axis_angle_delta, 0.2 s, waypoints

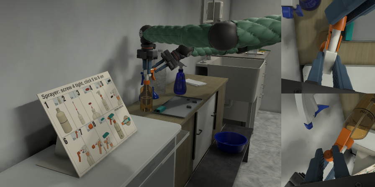R 950 272 232, 63 59 -50, -69 14 -71, 17. L 966 346 228, 0 0 -100, -98 20 0, 17. Base. Camera 279 1684 535, 46 -84 -28, -88 -48 0

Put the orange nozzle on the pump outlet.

right position: 0.2 1.2 0.1; rotation: 0.86 -0.26 0.45 0.2; gripper: 0.0
left position: -0.1 -0.3 0.2; rotation: -0.57 0.15 -0.81 0.4; gripper: 0.0
base: 0.0 0.0 0.0
